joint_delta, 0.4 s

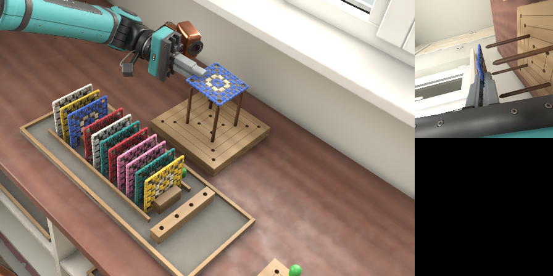R joints 2 10 111 -87 86 32, 702 -242 952, 1 -100 -9, 1 9 -100, 5. Camera -34 -667 1593, 64 33 -70, 55 -83 11

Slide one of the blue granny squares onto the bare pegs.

R501512511500502528495
